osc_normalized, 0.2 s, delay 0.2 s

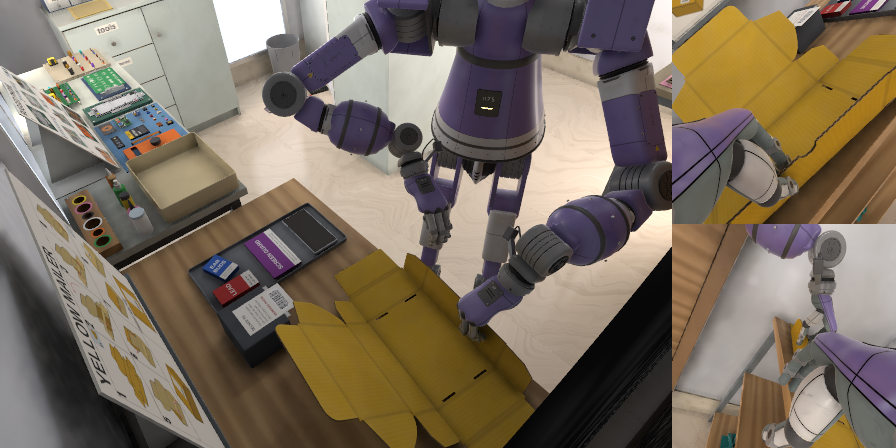R 253 -56 82, 19 15 -97, 75 62 24, 48, tips 15 15 124, 21 78 125, 4 78 125, -12 79 122. L 466 68 60, -3 4 -100, -65 76 5, 0, tips 16 -38 124, 22 -51 125, 4 -49 124, -12 -45 121. Base. Camera 1012 45 883, -64 -30 -71, -35 93 -8

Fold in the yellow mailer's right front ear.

[0.000, 0.000, 0.000, 0.000, 0.000, 0.000, 0.00, 0.000, 0.000, 0.000, 0.000, 0.000, 0.000, 0.000, 0.000, 0.000, 0.000, 0.000, 0.000, -0.002, 0.008, -0.043, 0.015, 0.022, -0.008, 1.00, 0.000, 0.000, 0.000, 0.000, 0.000, 0.000, 0.000, 0.000, 0.000, 0.000, 0.000, 0.000, 0.000, 0.000, 0.000]
